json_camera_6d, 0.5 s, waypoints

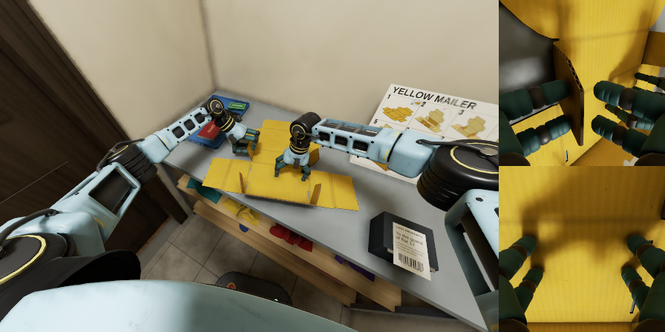R 159 26 644, 0 62 79, 98 14 -11, 86, tips 18 -51 132, 19 51 131, -19 51 131, -19 -50 132. L 16 -69 681, 65 56 51, 73 -30 -61, 18, tips 19 17 109, 19 -17 110, -19 -17 109, -19 17 109. Base. Head 14 52. Camera 1359, 0 -62 -79
{"right": {"position": [0.159, 0.026, 0.644], "rotation": [0.181, -0.773, 0.608, 0.984, 0.144, -0.109], "gripper": 0.086, "thumb": [0.018, -0.051, 0.132], "index": [0.019, 0.051, 0.131], "middle": [-0.019, 0.051, 0.131], "ring": [-0.019, -0.050, 0.132]}, "left": {"position": [0.016, -0.069, 0.681], "rotation": [0.187, -0.772, 0.608, 0.732, -0.303, -0.610], "gripper": 0.018, "thumb": [0.019, 0.017, 0.109], "index": [0.019, -0.017, 0.110], "middle": [-0.019, -0.017, 0.109], "ring": [-0.019, 0.017, 0.109]}, "base": [0.000, 0.000, 0.000], "head": [0.236, 0.903]}

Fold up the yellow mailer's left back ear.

{"right": {"position": [0.159, 0.031, 0.650], "rotation": [0.180, -0.769, 0.613, 0.984, 0.141, -0.111], "gripper": 0.088, "thumb": [0.018, -0.052, 0.132], "index": [0.019, 0.051, 0.132], "middle": [-0.019, 0.052, 0.131], "ring": [-0.019, -0.052, 0.132]}, "left": {"position": [0.064, -0.067, 0.670], "rotation": [0.187, -0.771, 0.609, 0.732, -0.304, -0.610], "gripper": 0.017, "thumb": [0.019, 0.017, 0.109], "index": [0.019, -0.017, 0.109], "middle": [-0.019, -0.017, 0.109], "ring": [-0.019, 0.017, 0.109]}, "base": [0.000, 0.000, 0.000], "head": [0.236, 0.903]}
